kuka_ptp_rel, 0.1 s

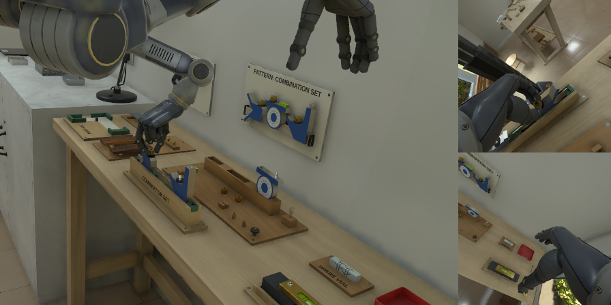R joints -27 107 55 109 -79 -113 -77, 411 -321 442, 0 0 -100, 100 0 0, 96, tips 15 -12 123, 21 106 124, 4 106 125, -13 107 122, -28 104 102. L joints 34 78 -104 72 102 -105 -149, 413 223 105, 0 0 -100, 99 -15 0, 10, tips 15 -35 124, 24 -60 125, 6 -60 125, -10 -43 56, -22 -42 51. Torso joints 692. Base. Camera -96 -798 534, 56 75 -34, 82 -56 12

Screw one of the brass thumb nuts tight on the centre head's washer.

R: PTP_REL {A1 -0.04, A2 0.03, A3 -0.08, A4 0.00, A5 -0.05, A6 -0.03, A7 0.02}
L: PTP_REL {A1 2.83, A2 -0.98, A3 1.48, A4 -0.43, A5 2.51, A6 2.02, A7 7.46}
L: GRIP(11.0)
L: SET_thumb({thumb_x 0.4, thumb_y 2.3, thumb_z 0.6})
L: SET_index({index_x 0.1, index_y -2.1, index_z 0.1})
L: SET_middle({middle_x 0.0, middle_y -1.6, middle_z 0.1})
